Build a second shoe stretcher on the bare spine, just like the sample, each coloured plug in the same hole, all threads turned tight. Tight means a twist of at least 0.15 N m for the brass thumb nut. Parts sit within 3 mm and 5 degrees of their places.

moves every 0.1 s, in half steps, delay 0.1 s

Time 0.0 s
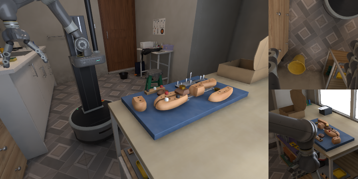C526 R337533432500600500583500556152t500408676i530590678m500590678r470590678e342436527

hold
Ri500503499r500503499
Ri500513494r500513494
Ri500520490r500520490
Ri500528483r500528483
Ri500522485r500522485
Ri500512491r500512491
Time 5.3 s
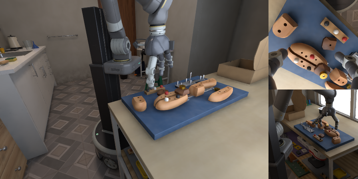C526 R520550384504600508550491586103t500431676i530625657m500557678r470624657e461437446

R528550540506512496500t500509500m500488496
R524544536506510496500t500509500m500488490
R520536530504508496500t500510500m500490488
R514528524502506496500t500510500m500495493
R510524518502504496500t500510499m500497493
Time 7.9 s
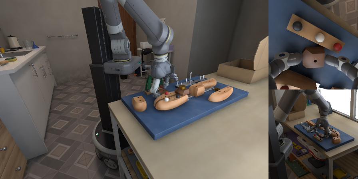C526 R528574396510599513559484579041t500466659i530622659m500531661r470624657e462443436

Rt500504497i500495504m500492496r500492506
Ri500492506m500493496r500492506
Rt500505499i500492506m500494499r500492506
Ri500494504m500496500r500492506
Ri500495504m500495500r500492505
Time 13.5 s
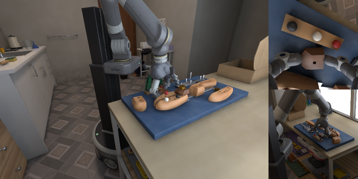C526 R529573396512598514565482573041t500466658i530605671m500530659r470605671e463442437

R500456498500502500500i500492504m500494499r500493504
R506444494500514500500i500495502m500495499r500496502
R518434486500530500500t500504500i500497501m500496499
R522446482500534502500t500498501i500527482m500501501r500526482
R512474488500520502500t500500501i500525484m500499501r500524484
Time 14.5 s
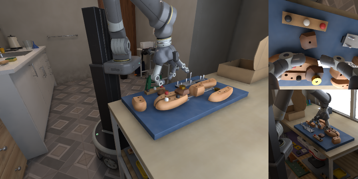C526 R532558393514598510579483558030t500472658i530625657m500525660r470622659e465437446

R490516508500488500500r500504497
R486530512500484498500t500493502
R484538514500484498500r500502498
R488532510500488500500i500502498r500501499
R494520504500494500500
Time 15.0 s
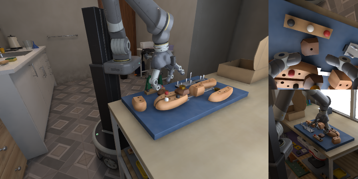C526 R529565396513598512572482567051t500462660i530623658m500536662r470625657e463438443

R498510502
hold
hold
hold
R500502500
R500508500
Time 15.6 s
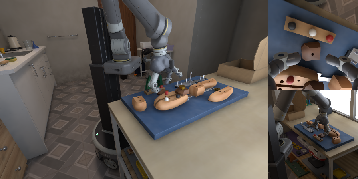C526 R528567396513598512570482569051t500462660i530623659m500536662r470625657e463439442

R500512500
R502510500500498500500
R502510500
R500510500
R498512500
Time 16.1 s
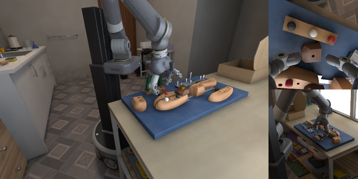C526 R529570396513598513570482569051t500462660i530623659m500536662r470625657e463440440

R498512500
R500510500
R500510500
R500510500
R500510500
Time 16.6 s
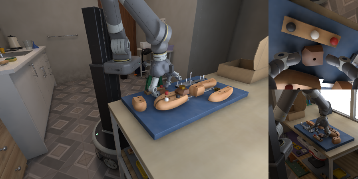C526 R528573396513598513570482569051t500462660i530623659m500536662r470625657e463441438

R500510500
hold
R500502500
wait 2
Rt500509498i500502498m500491498
Rt500502499m500498499r500499501
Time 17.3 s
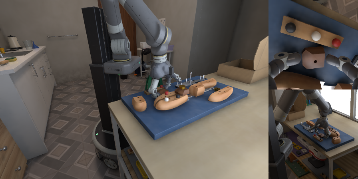C526 R528574396513598512570482569048t500463660i530623659m500535662r470625657e463442437

Rt500503499i500499501m500496499r500494505
Ri500495504m500497499r500493506
Rt500501499i500493506r500493506
Ri500493506r500492506
Rt500503498i500493505m500495497r500492506
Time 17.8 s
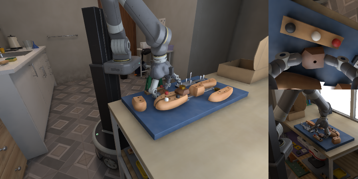C526 R529574396513598513570482569044t500465659i530617664m500532661r470618663e463442437

Rt500504498i500495503r500492506
Ri500498501r500492505
R498500500500506500500m500497499
R494500498500512500500r500496502
R488500496500518500500r500495502
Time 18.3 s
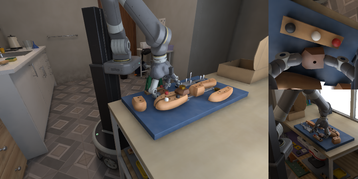C526 R528574396514598512573482566043t500465658i530606672m500532660r470606671e463441438

R482500494500526500500
R476500490500528500500r500496502
R472500488500526500500
R468500486500526500500t500504499m500494498
R466500484500522500500
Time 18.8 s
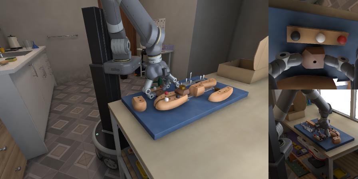C526 R521574393516598508587482545042t500466658i530606672m500532660r470601673e462439442

R464500484500516500500
R462502482500512500500
R462502484500510500500
R462500488500508500500
R466500492500504500500
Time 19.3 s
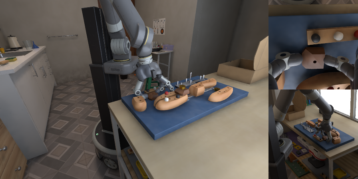C526 R512574389517598506592482535042t500466658i530606672m500532660r470600673e459438444

R468500494500502500500
R474502498500502500500
R480502502500502500500
R486502502
hold
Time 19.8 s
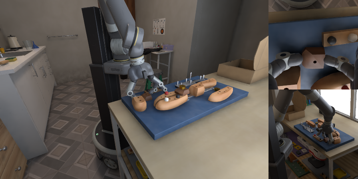C526 R505574388517598506593482533042t500466658i530606672m500532660r470600673e456438445

hold
hold
R500500502t500502500i500503498m500497500
R500498502t500501500i500501500m500499500
R500492500t500498500m500501500
R500484500t500497499m500503501
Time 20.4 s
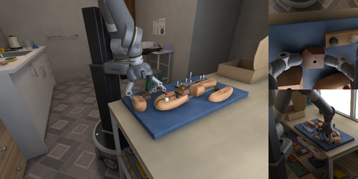C526 R504573388517598506593482533043t500466658i530605672m500532660r470600673e456437446

R500478500t500495502i500499500m500504504
R502474502t500495504i500508495m500504504r500510494
R502476500i500513490m500503503r500515491
R500482500t500498503i500513491r500516490e514492514
R500490498i500506496r500513491
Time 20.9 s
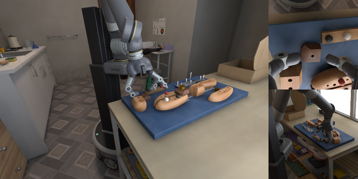C526 R504567388517598506593482533054t500460662i530614666m500537664r470614666e458435451

Ri500505496r500510492
Ri500505495
Ri500507494r500504496
R500498500500502500500t500498502m500504506
R498492498500506500500t500490512i500504496m500511513
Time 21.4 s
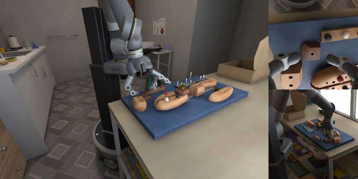C526 R504567388517598506593482532055t500460663i530623658m500539666r470624657e459435451

R498484496500514502500t500486512m500511511
R496478486500534504500i500501499m500511507
R492476478500554506500
R490476470500570506500
R490478466500582508500
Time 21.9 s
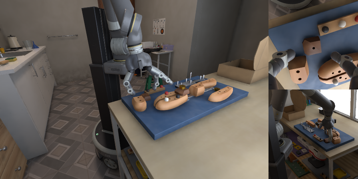C526 R502561383515599499599485493085t500445676i530625657m500553678r470624657e463433456

R490482464502584508500t500499500
R488486462502584508500
R488490462504586506500
R490494464506588506500
R490500466504576506500e506512470
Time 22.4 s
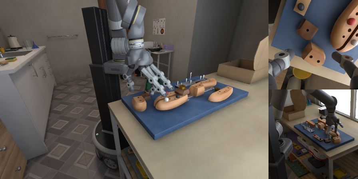C526 R499558372505600495561493421085t500444676i530625657m500553678r470624657e468434453

R492506472504562504500
R494508482502542502500
R498510490500522502500
R500510498500508500500
R500504500500502500500
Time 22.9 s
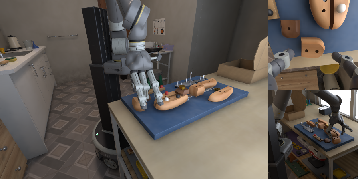C526 R498560368501600497529497404085t500444676i530625657m500553678r470624657e469436447

hold
hold
R500508500
R500516500
R500524500
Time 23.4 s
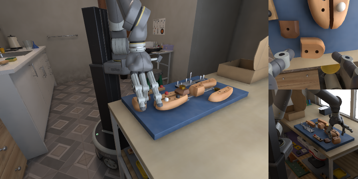C526 R498561368501600497529497404085t500444676i530625657m500553678r470624657e469436446

R500528500
R500532500
R500530500
R500524500
R500518500
